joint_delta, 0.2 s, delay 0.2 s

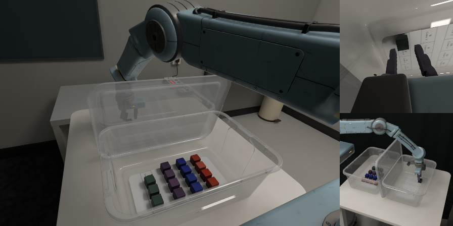R joints -21 79 -11 50 -1 50 -1, 746 201 53, 17 0 -99, 0 -100 0, 36. Torso joints 596. Base. Camera 100 298 441, 79 -37 -49, -39 -92 6

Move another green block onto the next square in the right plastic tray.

R482370497631493501496500
